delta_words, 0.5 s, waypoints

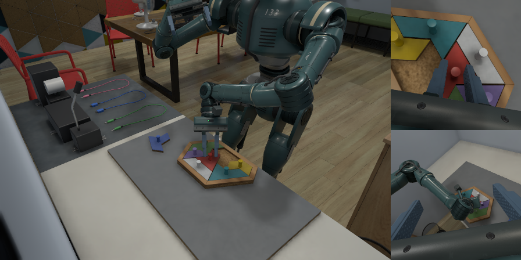R -18 244 945, 18 41 -89, -97 20 -10, 110. L 40 597 719, -3 77 -64, -100 0 4, 26. Base. Camera 653, -1 57 82, 100 2 0

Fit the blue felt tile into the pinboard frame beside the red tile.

R right 0 L left 47 up 33 away 45 tipaway 2 open 10 B500500500
